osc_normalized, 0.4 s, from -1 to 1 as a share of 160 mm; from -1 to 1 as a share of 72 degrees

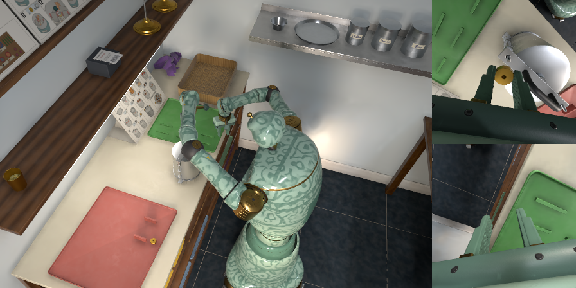R 446 -242 93, 0 1 -100, 68 74 1, 38. L 553 -63 227, 1 1 -100, -61 79 0, 26. Base. Camera -116 998 1556, 29 -59 -75, -88 -47 4

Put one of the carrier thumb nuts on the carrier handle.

[0.000, 0.000, 0.000, 0.000, 0.000, 0.000, 0.30, -0.010, -0.001, -0.002, 0.000, 0.000, 0.000, 0.70, 0.000, 0.000, 0.000]
